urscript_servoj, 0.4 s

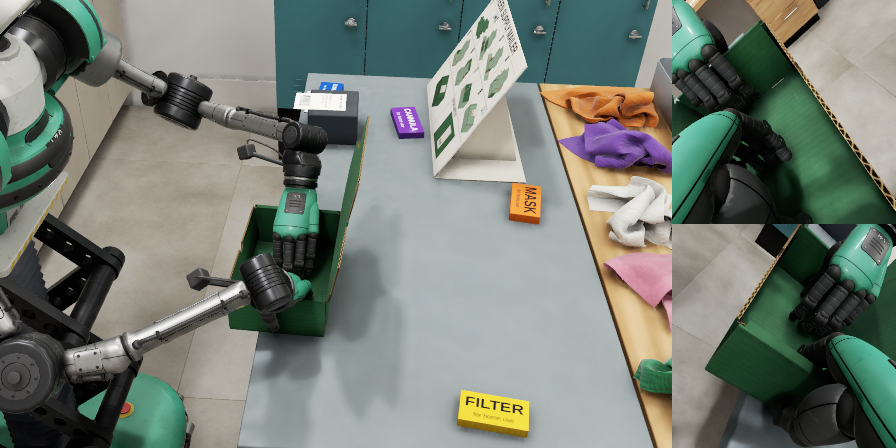R joints 37 31 -27 94 74 -85 -56, 485 -124 822, 0 4 -100, 7 100 4, 14, tips 15 46 122, 21 75 125, 4 76 124, -12 77 121, -28 80 109. L joints 49 28 -45 90 77 -78 -53, 483 44 817, 0 -1 -100, 4 100 -1, 53, tips 15 -12 124, 21 -77 125, 4 -83 125, -12 -83 121, -27 -86 110. Torso joints 235. Base. Camera 639 -1041 1719, -5 80 -60, 100 8 2
servoj([0.6466, 0.5459, -0.4705, 1.6417, 1.2972, -1.4860, -0.9855]) # right
rq_move(217) # right
set_thumb([0.015, 0.046, 0.122]) # right
set_index([0.021, 0.075, 0.125]) # right
set_middle([0.004, 0.076, 0.124]) # right
set_ring([-0.012, 0.077, 0.121]) # right
set_little([-0.028, 0.080, 0.109]) # right
servoj([0.8497, 0.4951, -0.7922, 1.5675, 1.3457, -1.3690, -0.9218]) # left
rq_move(113) # left
set_thumb([0.015, -0.012, 0.124]) # left
set_index([0.021, -0.077, 0.125]) # left
set_middle([0.004, -0.083, 0.125]) # left
set_ring([-0.012, -0.083, 0.121]) # left
set_little([-0.027, -0.086, 0.110]) # left
set_torso([0.235])
set_base([0.000, 0.000, 0.0000])

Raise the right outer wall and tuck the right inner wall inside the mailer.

servoj([0.6568, 0.5393, -0.4738, 1.6409, 1.2977, -1.4886, -0.9787]) # right
rq_move(255) # right
set_thumb([0.021, 0.082, 0.100]) # right
set_index([0.020, 0.055, 0.120]) # right
set_middle([0.004, 0.069, 0.123]) # right
set_ring([-0.012, 0.070, 0.121]) # right
set_little([-0.027, 0.076, 0.109]) # right
servoj([0.8343, 0.4944, -0.7967, 1.5500, 1.3433, -1.3546, -0.9421]) # left
rq_move(109) # left
set_index([0.021, -0.081, 0.125]) # left
set_middle([0.004, -0.082, 0.125]) # left
set_little([-0.027, -0.085, 0.110]) # left
set_base([0.000, 0.000, 0.0004])
